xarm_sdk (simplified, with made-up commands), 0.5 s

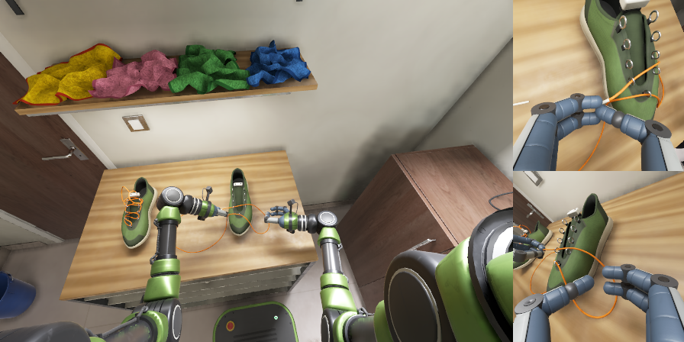R 493 -121 961, 65 58 -50, 41 -81 -42, 10, tips 0 -14 130, 12 13 131, -12 13 131. L 523 84 965, 27 -35 -89, -48 -85 19, 0, tips 0 5 128, 12 -4 131, -12 -3 130. Base. Camera 106 -11 1785, 59 -9 -80, -15 -99 0
right.set_servo_cartesian([493.4, -121.4, 961.2, -139.8, -49.5, -6.1])
right.set_gripper_position(69)
right.move_thumb(0.0, -14.1, 129.7)
right.move_index(11.5, 13.3, 131.0)
right.move_middle(-11.5, 13.0, 130.8)
left.set_servo_cartesian([522.7, 83.6, 964.5, 168.0, -23.8, -24.6])
left.set_gripper_position(0)
left.move_thumb(0.0, 4.6, 128.3)
left.move_index(11.5, -3.8, 130.9)
left.move_middle(-11.5, -3.3, 130.1)
base.move(0.0, 0.0, 0.0)

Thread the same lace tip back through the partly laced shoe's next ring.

right.set_servo_cartesian([493.4, -121.5, 961.2, -139.8, -49.5, -6.1])
right.move_thumb(0.0, -14.2, 129.6)
right.move_index(11.5, 13.4, 131.0)
right.move_middle(-11.5, 13.1, 130.7)
left.set_servo_cartesian([490.2, 178.4, 945.6, 180.8, -19.3, -30.0])
left.set_gripper_position(1)
left.move_thumb(0.0, 3.0, 127.5)
left.move_index(11.5, -0.7, 128.7)
left.move_middle(-11.5, -1.2, 128.7)
base.move(-0.2, 0.0, 0.0)
